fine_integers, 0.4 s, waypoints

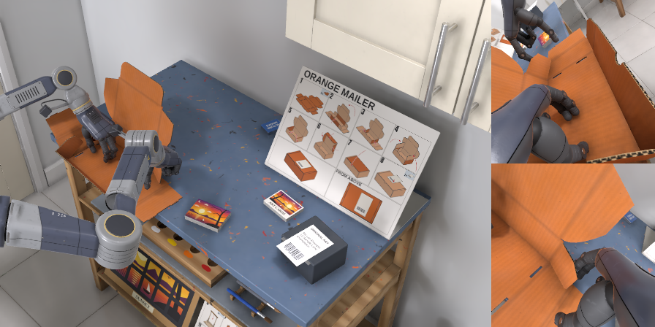R 601 -173 829, -13 16 -98, 98 16 -10, 61, tips 15 9 125, 24 85 125, 6 85 126, -10 41 66, -22 39 59. L 588 50 797, 0 0 -100, -8 100 0, 41, tips 16 -19 124, 24 -75 125, 6 -75 125, -10 -40 66, -21 -39 60. Base. Camera -202 -1172 2039, 56 48 -68, 65 -76 0
60087,-17258,82930,-19116,-22317,-572,6094,1546,918,12458,2368,8544,12534,624,8480,12568,-986,4054,6567,-2160,3869,5927,58760,4962,79706,-1299,31351,70,4076,1570,-1899,12406,2352,-7494,12483,643,-7454,12483,-976,-4008,6629,-2126,-3914,5974,0,0,0

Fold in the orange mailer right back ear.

56885,-11695,82498,-20130,-23870,-428,6041,1584,866,12488,2357,8339,12534,627,8463,12565,-992,3974,6654,-2139,3868,5919,58661,5131,78805,-1313,31405,187,2816,1555,-2887,12318,2349,-7054,12519,641,-7022,12407,-976,-4008,6329,-2026,-3914,5674,31,-6,0
